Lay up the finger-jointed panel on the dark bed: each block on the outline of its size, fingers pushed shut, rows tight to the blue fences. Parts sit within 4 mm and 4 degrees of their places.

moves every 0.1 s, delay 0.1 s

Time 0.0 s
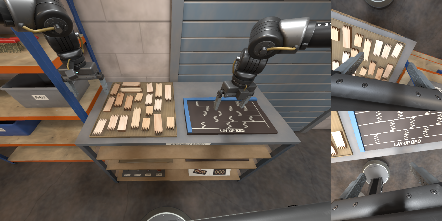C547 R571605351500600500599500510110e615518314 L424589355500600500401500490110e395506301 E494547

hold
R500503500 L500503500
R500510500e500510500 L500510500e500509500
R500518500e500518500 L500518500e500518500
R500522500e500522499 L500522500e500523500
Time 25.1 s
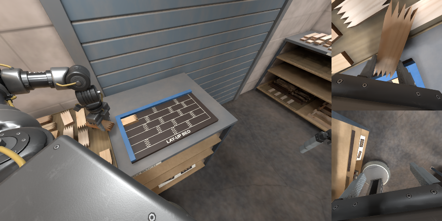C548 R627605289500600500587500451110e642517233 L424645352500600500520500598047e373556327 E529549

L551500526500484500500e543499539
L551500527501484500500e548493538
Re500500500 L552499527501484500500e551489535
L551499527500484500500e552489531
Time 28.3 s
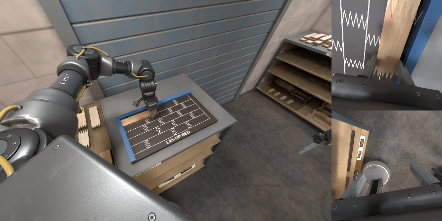C548 R627607289500600500587500451110e642518233 L478655381500600500454500589047e428559359 E529549

L498501499500500500510
L499501499500500500507
R499499499
hold
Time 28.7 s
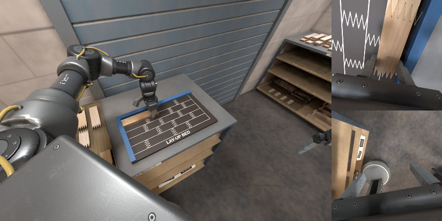C548 R627607290500600500587500451110e642518233 L478656381500600500454500589055e428559359 E529549

L501498500
R501500499 L502490500
L500481500
L489476498
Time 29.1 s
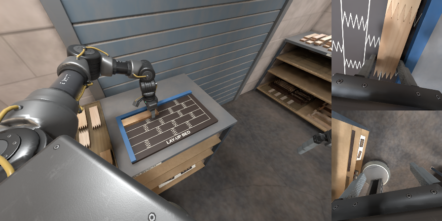C548 R627607289500600500587500451110e642518233 L478654381500600500454500589054e428558359 E529549

R499500500 L473477494500500501504e474484495
L458485491e462487491
L448494489499500501500
L443499488499501501500
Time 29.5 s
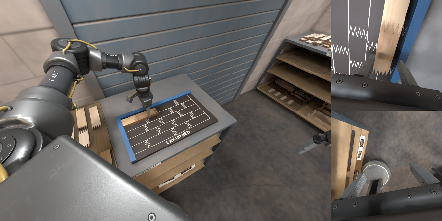C548 R627607289500600500587500451110e642518233 L469646379499600500454499589058e418553357 E529549

L441500488499501502500
L442499487
L442499487499500502500
L443499487
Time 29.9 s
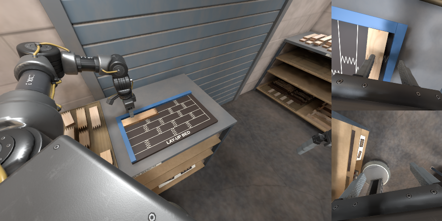C548 R627607289500600500587500451110e643519233 L446646374498600499455500589058e399553349 E529549

L443499488499501501500
L443500488499501502500
L442500488
L442499487499500502500
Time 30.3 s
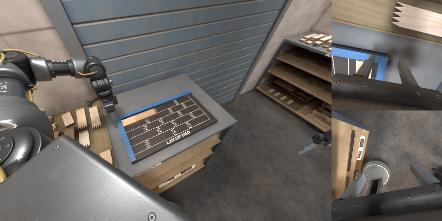C548 R627607289500600500587500451110e643519233 L422646369496600498456500590058e382553336 E529549

L442499487
L442499488499501502500
L442499488
L442499488
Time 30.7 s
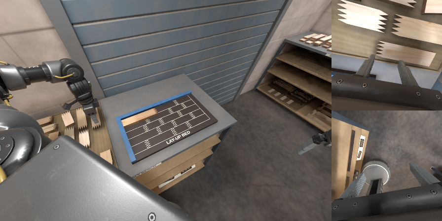C548 R627607289500600500587500451110e643519233 L399645364494600497456500590058e369554322 E529549

L443500488500500502500e482505468
L442500487e485507471
L442499487499501502500e487503475
L443499488e490494480
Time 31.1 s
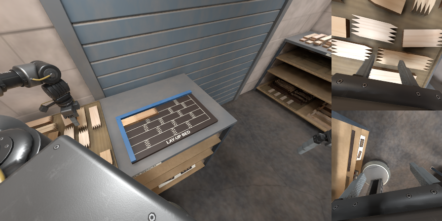C548 R627607289500600500587500451110e643518233 L378645360492600496457500590058e361555309 E529549

L442500487499500502500e492489484
L443499488500500502500e494491487
L442499488500501502500
R500499500 L443499489500501502500
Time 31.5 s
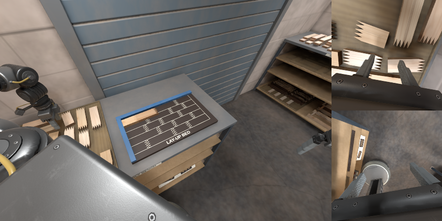C548 R627607289500600500587500451110e643519233 L354645355491599495457501590058e358552302 E529549

L442499488
L446499488499500502500
L452499490
L464500493
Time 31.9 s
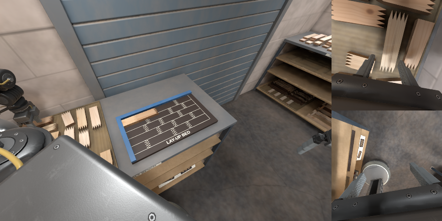C548 R627607289500600500587500451110e643518233 L331644350489599495458500591058e358551302 E529549

L475499495500501501500
L487499497
L495499499500500501500
hold
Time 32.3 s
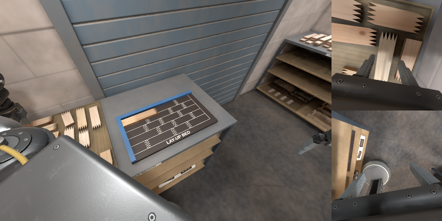C548 R627607289500600500587500451110e643518233 L317644347488599494459500591058e359552306 E529549

hold
hold
hold
L503511499500498500500
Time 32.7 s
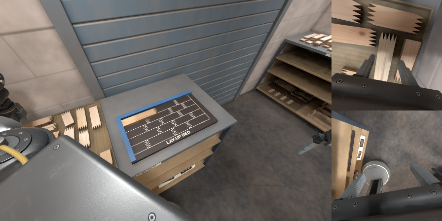C548 R627607289500600500587500451110e643518233 L317644348487599494458500591058e359552306 E529549

L506521499500497500500
L507528500500497500500
L504528501500497500500
L503525501
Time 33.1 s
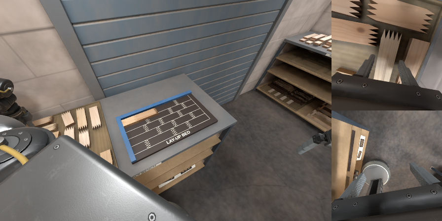C548 R627607289500600500587500451110e643518233 L319653347488599494455500589058e360554308 E529549

L501518500
L500509499
L500503499
hold
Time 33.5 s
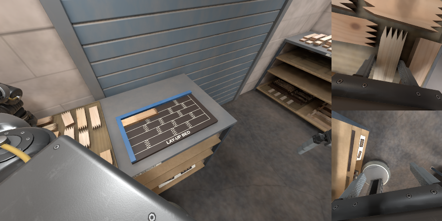C548 R627607289500600500587500451110e643518233 L319659347488599493454500589058e362556311 E529549

L500500500500500500475
hold
hold
hold
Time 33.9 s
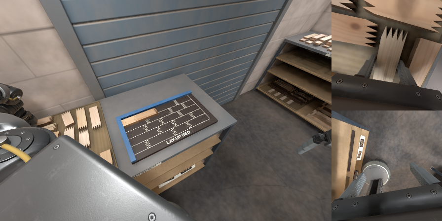C548 R627607289500600500587500451110e643518233 L319659347488599493454500589048e362556311 E529549

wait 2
L500498500
L500489500
L500478500
L501470499
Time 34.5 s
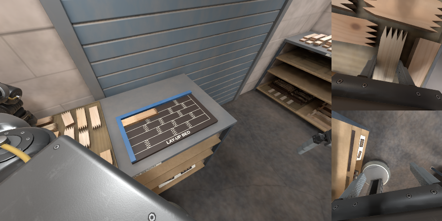C548 R627607289500600500587500451110e643518233 L319658347488599493454500589047e362555310 E529549

L501468499
L500478499
hold
hold
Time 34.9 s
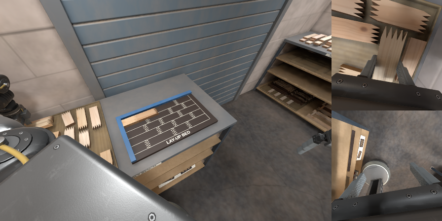C548 R627607289500600500587500451110e643518233 L319647348488599494454500589047e359552306 E529549

hold
hold
L510499502
L521499505
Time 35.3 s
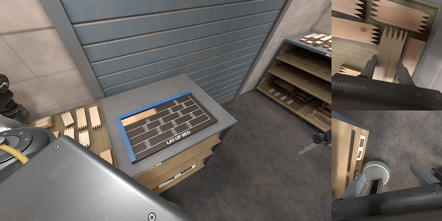C548 R627607289500600500587500451110e643518233 L319647347488599493454500589047e359552306 E529549

L533499509
L542500511
L550500513
L554499514
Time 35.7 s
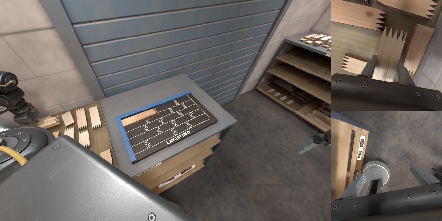C548 R627607289500600500587500451110e643518233 L331647350487599493454500589047e358551304 E529549

L556499514e503504508
L556500514e506506512
L556500515
L557500515
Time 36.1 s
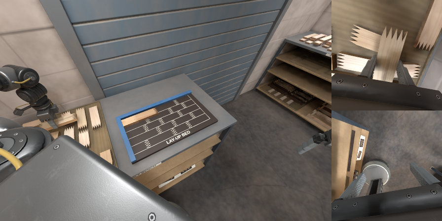C548 R627607289500600500587500451110e643518233 L350646355487599494454500589047e359552306 E529549

L556500514500500500500
L557500514
L556500515
L556500515
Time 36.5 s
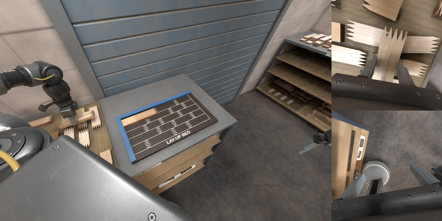C548 R627607289500600500587500451110e643518233 L376646362487599494454499589047e364554315 E529549

L555500514
L556499515
L555500514
L556500514e533497535
